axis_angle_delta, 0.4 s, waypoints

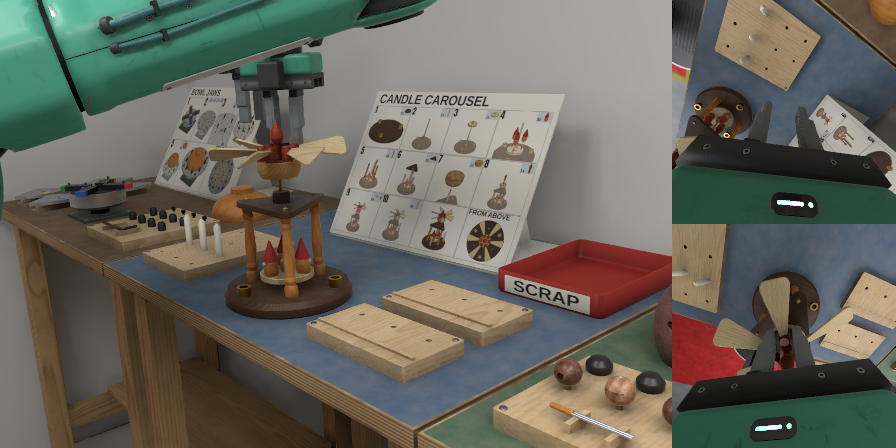R 573 -5 232, 2 1 -100, 51 -86 -1, 22. L 652 209 252, 0 0 -100, 94 35 0, 32. Base. Camera -12 -865 362, 59 77 -24, 78 -62 -6

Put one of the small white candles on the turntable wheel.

right position: 0.0 -0.3 3.7; rotation: -0.49 0.87 -0.03 0.2
left position: -0.3 0.3 0.0; rotation: 0.38 0.23 0.90 12.1; gripper: 2.8
base: 0.0 0.0 0.0
